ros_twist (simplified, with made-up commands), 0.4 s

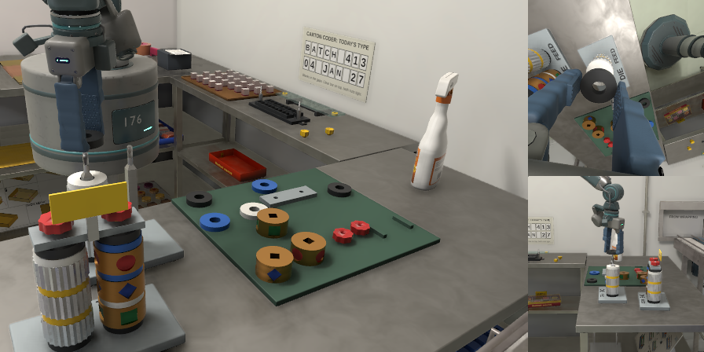R 490 -392 225, -5 10 -99, -51 86 11, 53. Camera 1083 -844 477, -48 78 -41, 83 55 7

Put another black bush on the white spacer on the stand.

twist: {linear: {x: 0.000, y: -0.006, z: -0.008}, angular: {x: 0.00, y: 0.00, z: 0.00}}
gripper: {position: 0.039}
